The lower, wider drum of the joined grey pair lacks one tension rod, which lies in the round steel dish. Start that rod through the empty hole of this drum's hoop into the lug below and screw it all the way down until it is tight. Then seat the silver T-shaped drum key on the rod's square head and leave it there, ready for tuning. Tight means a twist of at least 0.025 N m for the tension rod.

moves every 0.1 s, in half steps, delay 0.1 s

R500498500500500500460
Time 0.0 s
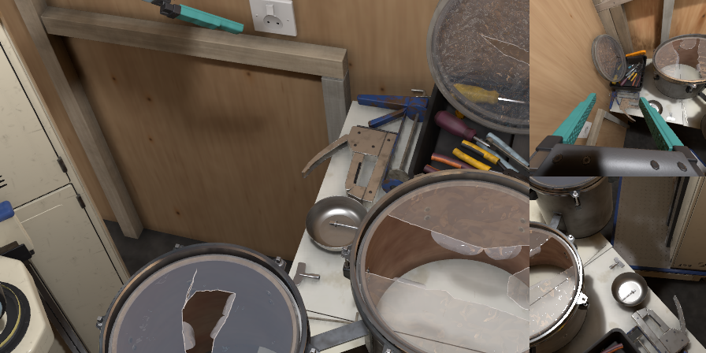C552 R465710489576563516487538409080e357657413

R502506497499500502460
R506520492498502503460
R514544488495502504460
R520566483492504507466
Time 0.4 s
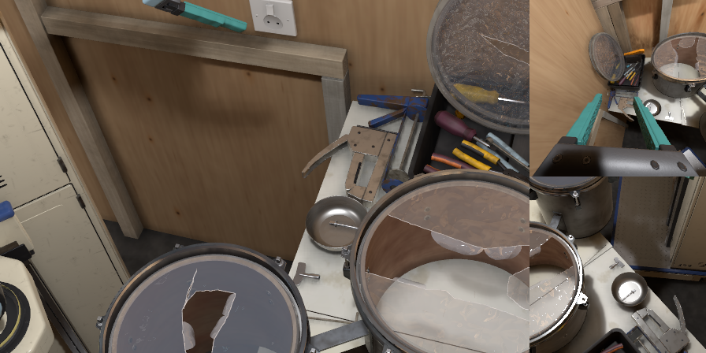C552 R467715488575565514486536408049e359658414

R527580477491506508500
R528584476490504507500
R527586477490504510500
R525586479490506510500
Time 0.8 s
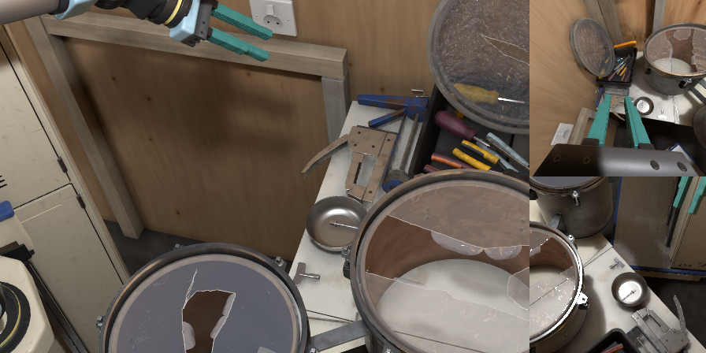C552 R473734483571570506480528406024e369659418

R524586478490504510500
R524586478492504511500
R524588478492506514500
R523590479492504514500
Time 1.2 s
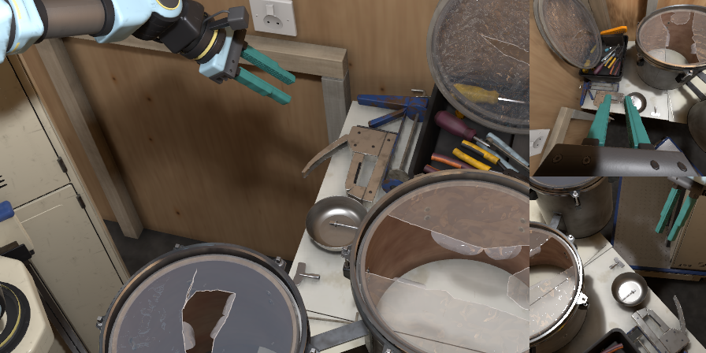C552 R478754478564577498474519405024e382662423

R523588479492504514500
R520590480492504514500
R519590482492504514500
R518588483494504515500
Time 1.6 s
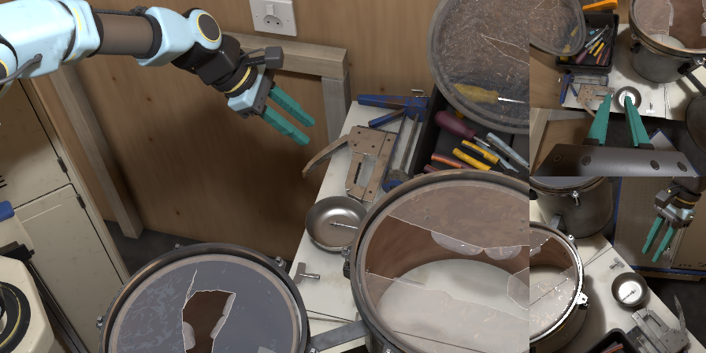C552 R483774474555583491470510405024e396668429

R518588483495504516500
R515588484495504516500
R512584487495504516500
R510580487498504513500
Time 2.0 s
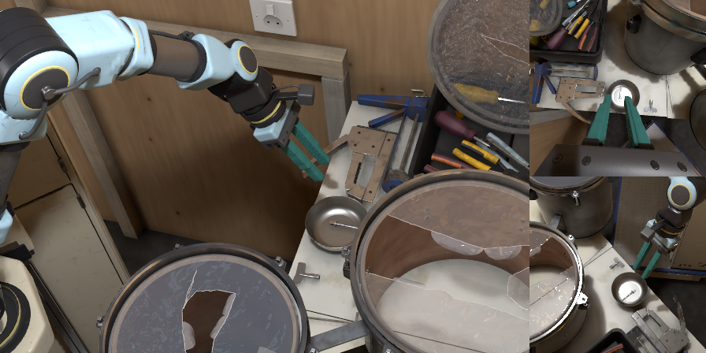C552 R487794471543589486466502406024e411677433

R507564490498502509500
R504544495499500504500
R503522500
R500506500
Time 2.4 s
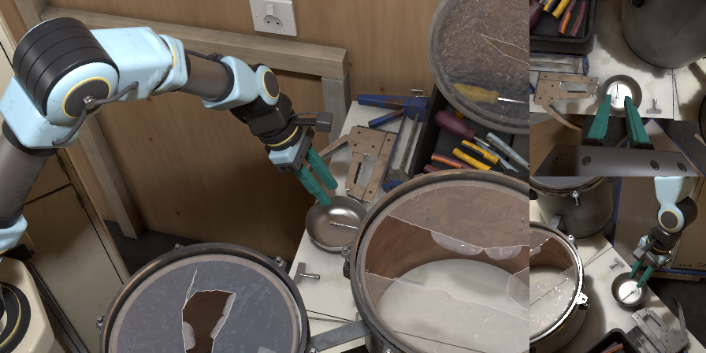C552 R488805470540591485465500406024e417683435

hold
hold
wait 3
R498496499
hold
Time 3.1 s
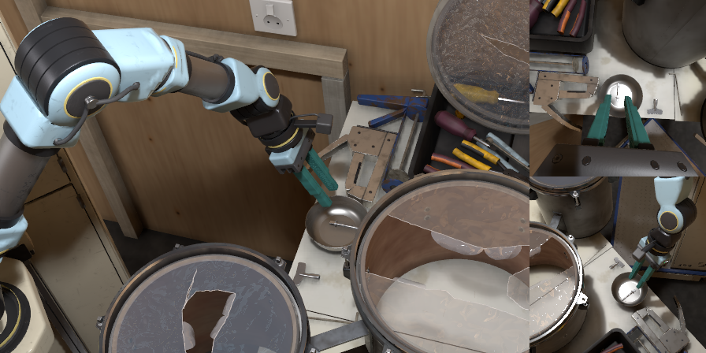C552 R488805470540591485465500406024e417682435

hold
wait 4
R498510499500500500490
R497524500
R494540501500498500500
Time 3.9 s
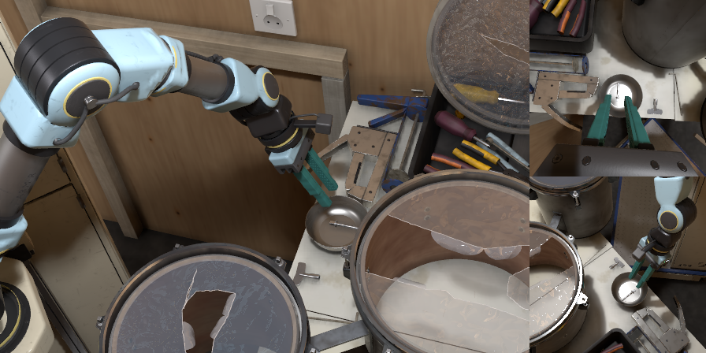C552 R488806470540591485465500406018e418684436

R493554500
R493558500500498500500e515526531
R494556501e513526532
R497542500e512522524
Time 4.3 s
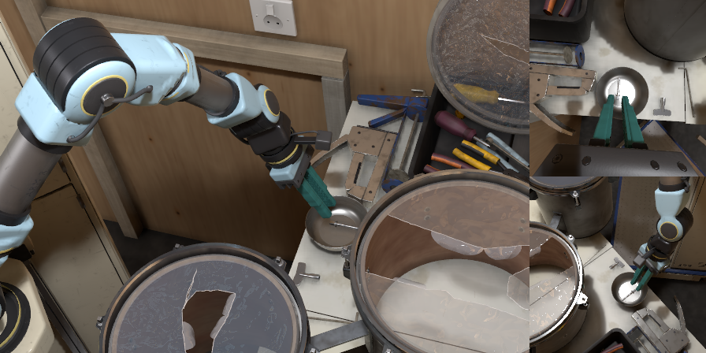C552 R486818470540591485466500406014e422689442

R498530499e510518517
R500518500
R500508500
hold
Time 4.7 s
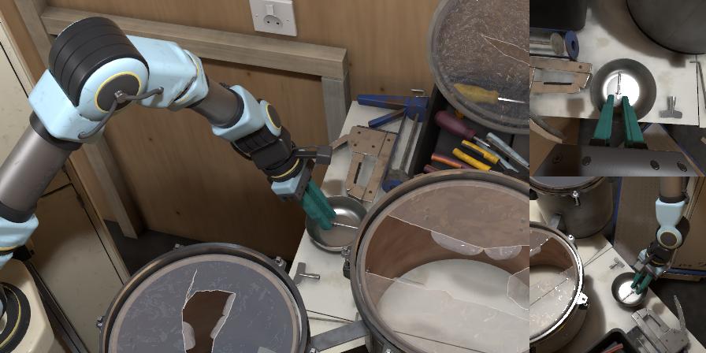C552 R486824470540591486466500406014e423692445

hold
R498500499500498500486
hold
hold
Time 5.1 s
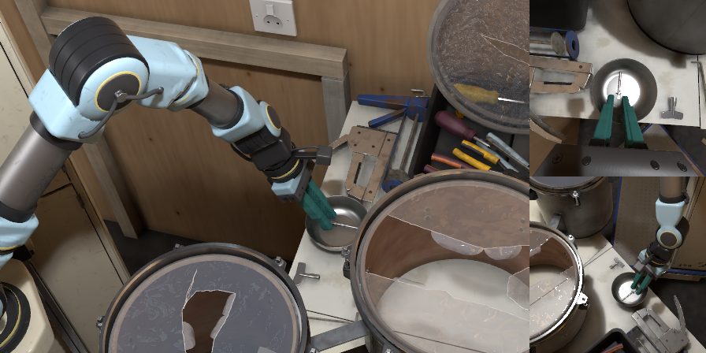C552 R486824470540591486467500406006e423692445

hold
hold
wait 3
R500490500
R501476498
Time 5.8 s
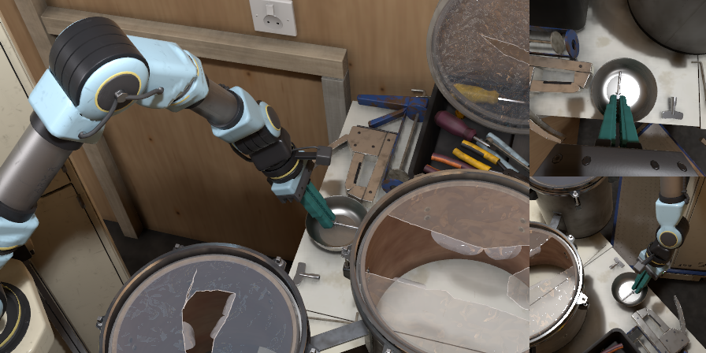C552 R486824470540591486467500406005e423692444

R501458498
R498446499497496500500
R497440500490484500500
R499440502484470498500
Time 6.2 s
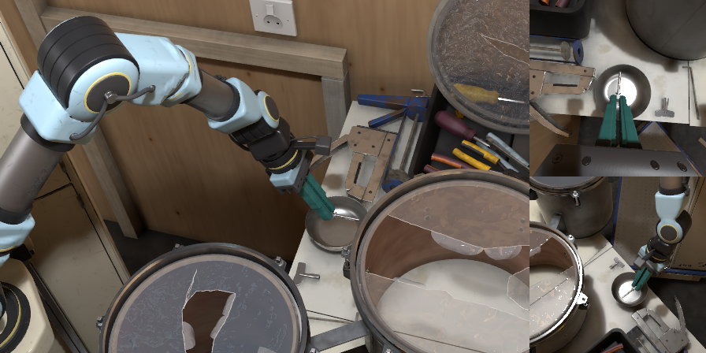C552 R486816470540590486468499405005e420687441

R502440501477458498500
R503440502471450496500
R506442502468448496500
R507442500465450497500
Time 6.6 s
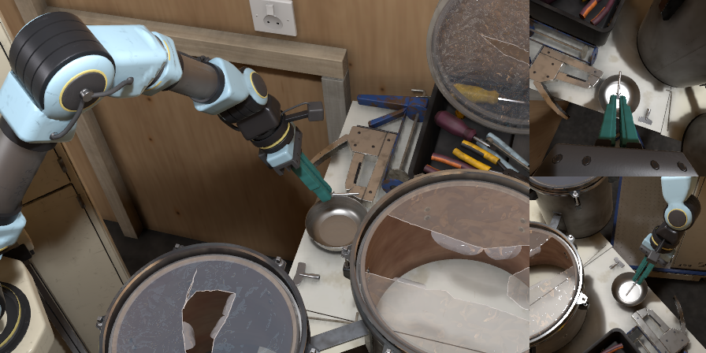C552 R487802471548586484503480402005e413680436

R511442498464450498500
R513444500464450498500
R516446499464450498500
R517446498461452499500
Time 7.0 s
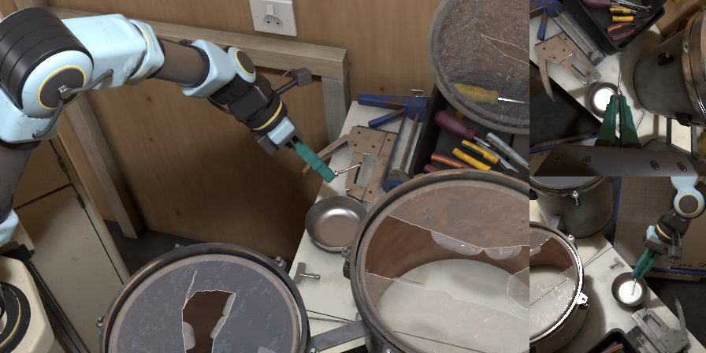C552 R489789471556581481538455419005e409676433

R521448495460454497500
R521450495458454499500
R521452495458454499500
R524452495458456499500
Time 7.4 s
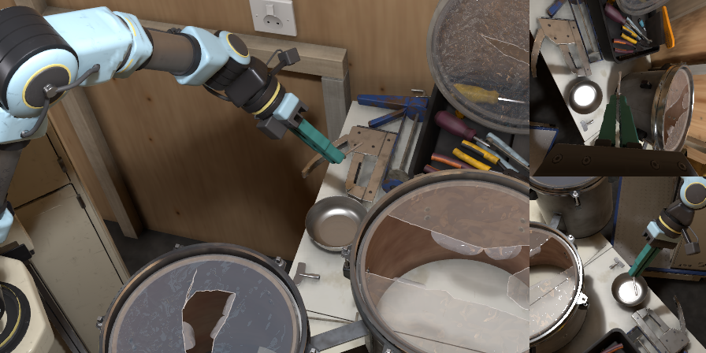C552 R494778470564574479561434455005e406674432

R526456492456458499500
R527458490454458501500
R527460490453458500500
R527462490453460500500
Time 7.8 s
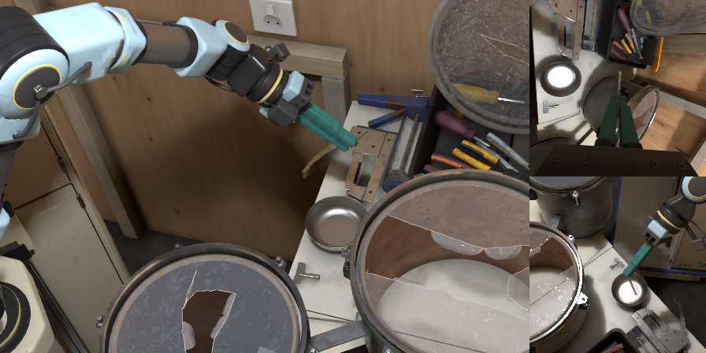C552 R500769468571567477569427502005e405672430

R527464490453462500500
R528468489452464501500
R530472487450464500500
R530474487449466502500
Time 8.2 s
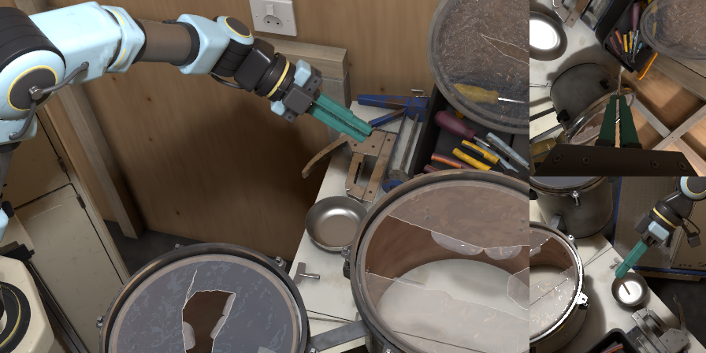C552 R507761466578558476562437547005e404672430

R528476486449468502500
R529480484447468501500
R529484481447468501500
R529486481446470502500
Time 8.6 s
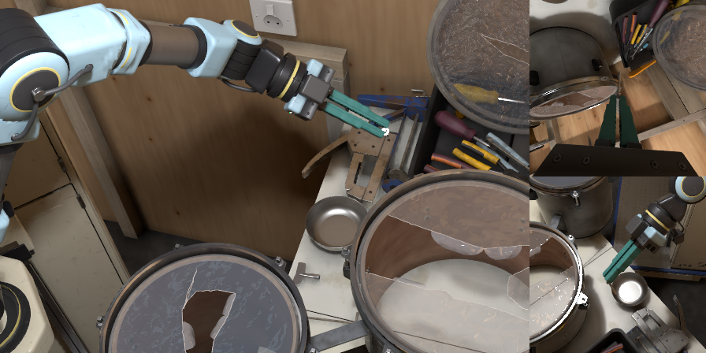C552 R513757463583549475546464581005e406673430

R532492477450476500500
R536498475457480501500
R531502475474486501500
R522504481487494500500
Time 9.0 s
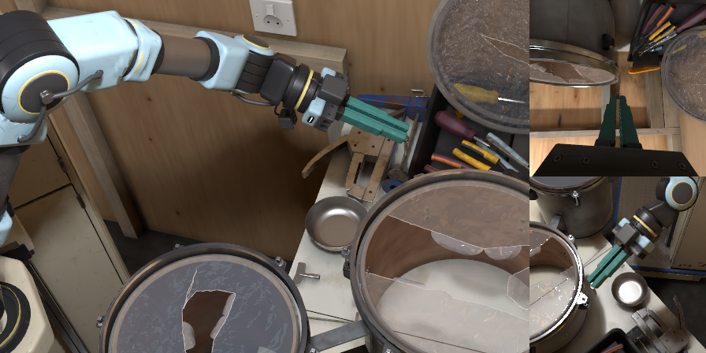C552 R521756458587541474530496595005e409675430

R511502488
hold
R498498499
hold
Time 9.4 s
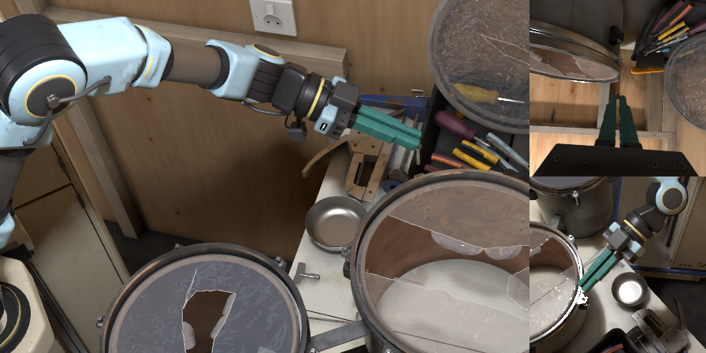C552 R523757456588541474529499596005e410676430

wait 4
R500502497500498500500
R502506494
R503510492
R503516492499500502500
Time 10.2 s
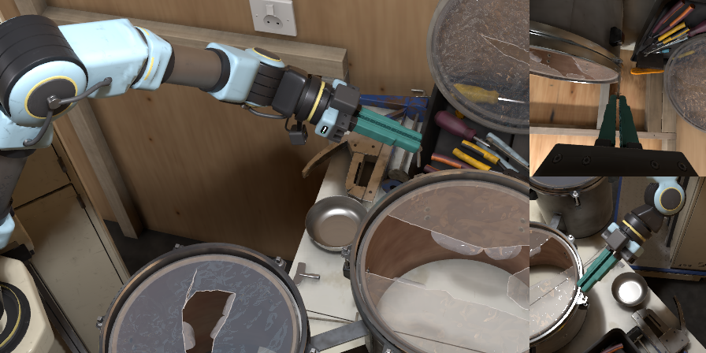C552 R523758455588541475528499596005e411676430

R505516494
R504514495
R500510497
R498506499
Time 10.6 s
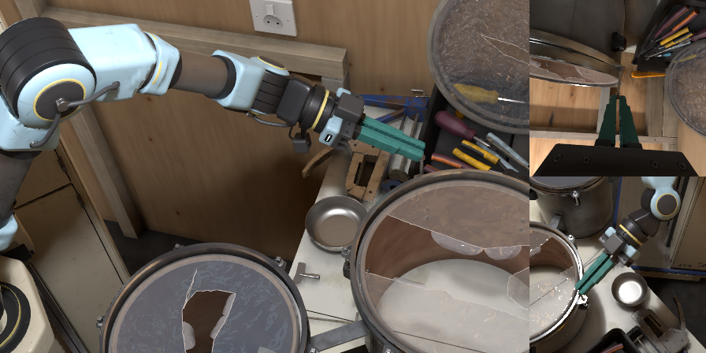C552 R524762454588541474528500596005e412677430

hold
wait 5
R500500500
R500502500500500497500
R498502499
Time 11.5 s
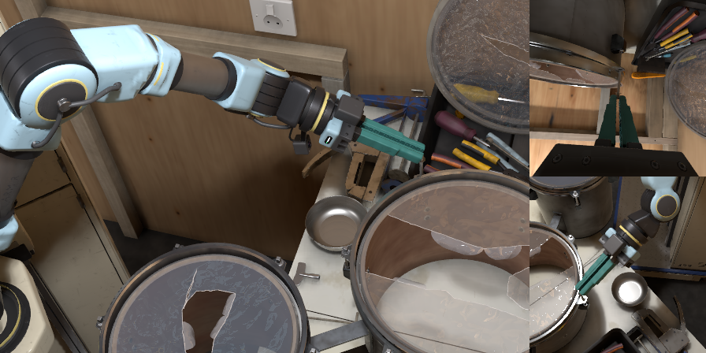C552 R524762454588541474528500596005e413678430

R498502499
R498504499
R500506500
hold
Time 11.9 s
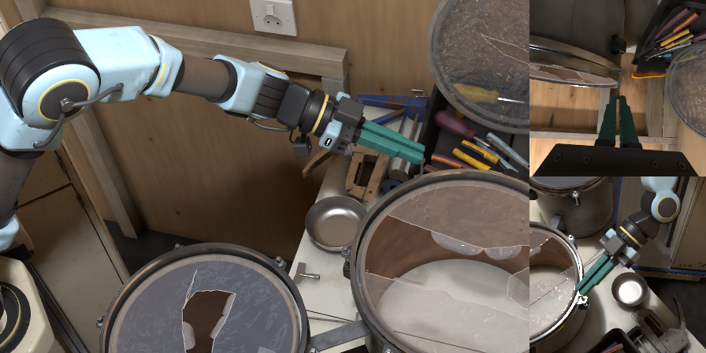C552 R524763454588539474528500596005e413678431

hold
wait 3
R497500500500500503500
R497496500
R497498500
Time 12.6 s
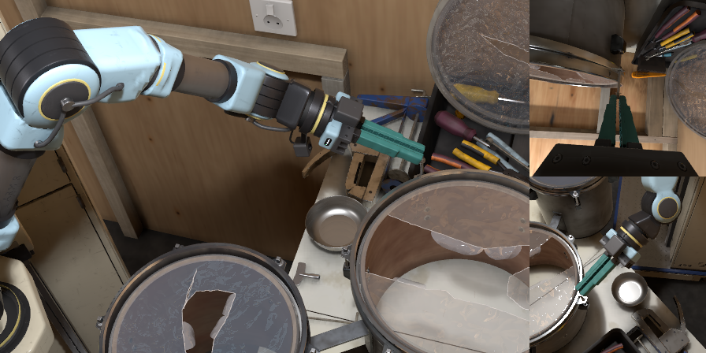C552 R524763455588540474528500596005e413678431

R498500499
R498504499
R498504499
hold
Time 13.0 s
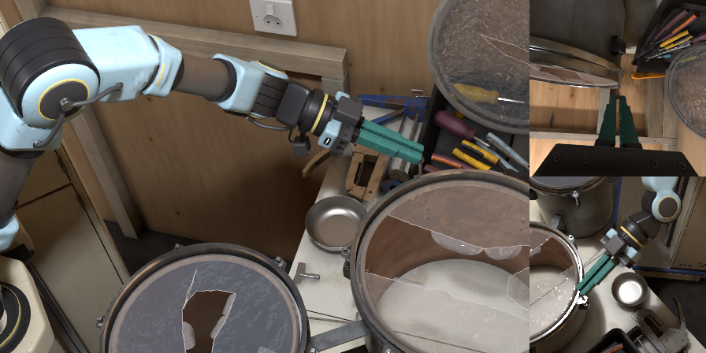C552 R524763455588540474528500596005e413678431

hold
R500506500
R500512500
R500520500
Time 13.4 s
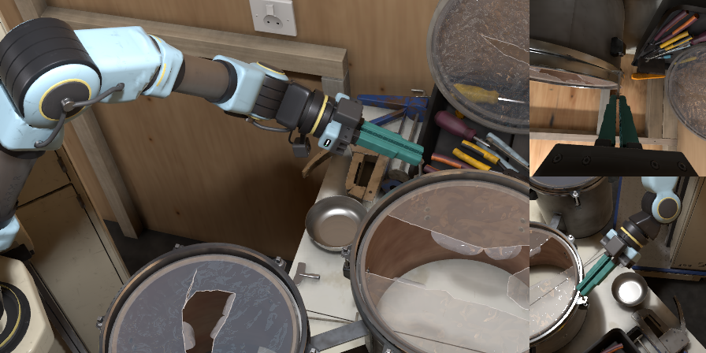C552 R524765455588540474528500596005e414679431

R498526499
R498524499
R498518499
R500510500
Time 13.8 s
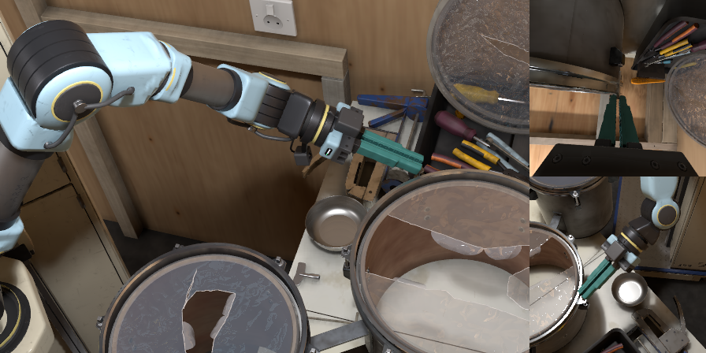C552 R524770455588540474528500596005e417681432

R500506500
R500504500
hold
R500500500
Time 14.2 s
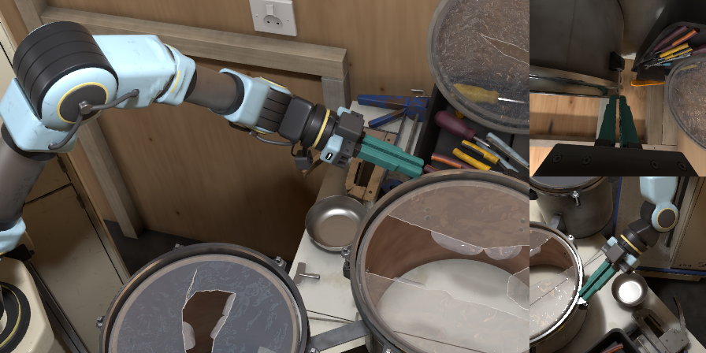C552 R524772455588540474528500596005e417682432

hold
hold
hold
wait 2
R500500500500504500500
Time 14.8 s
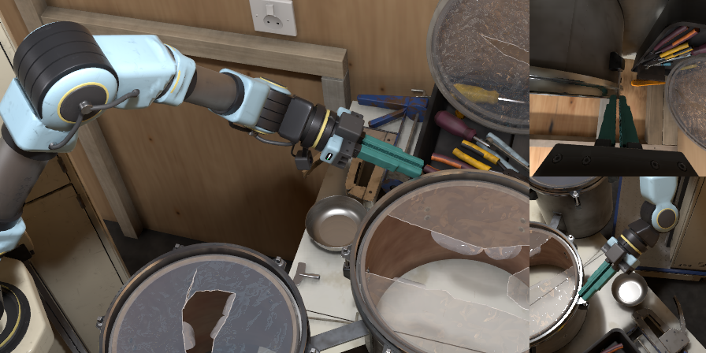C552 R524772455588540474528500596005e417682432

R500500500500508500500
R500500500500514500500
R500500500500520500500
R500500500500524500500
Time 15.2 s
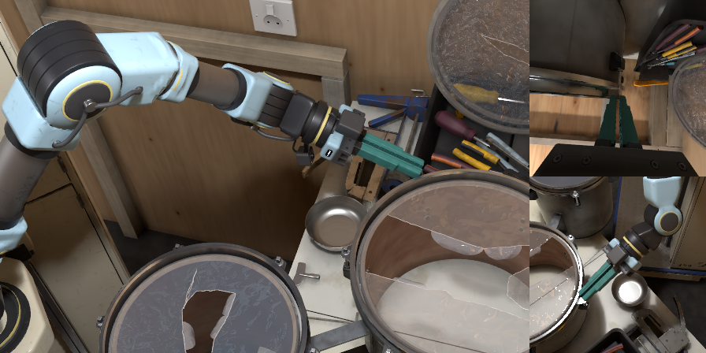C552 R524772454585540466537501593005e419684436

R500500500501526498500
R500500500501524498500
R500500500500522500500
R500500500500516500500
